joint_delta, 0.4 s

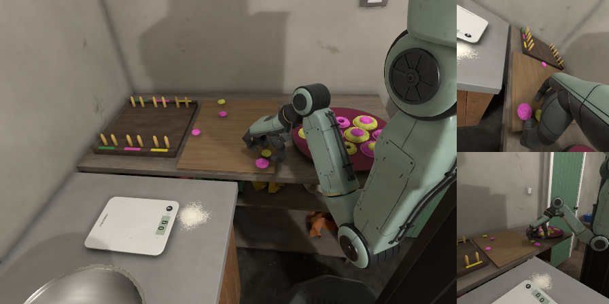R joints 55 -4 140 17 -102 -21, 353 -260 46, -1 0 -100, 90 -43 -1, 30, tips 22 23 129, 22 90 131, 8 53 89, -13 48 79. Torso joints 613. Base. Camera 251 389 642, 24 -72 -66, -97 -25 -8

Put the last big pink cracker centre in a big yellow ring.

R500487484513526483499t500500500i500500500m500500500r500500500 B500500500
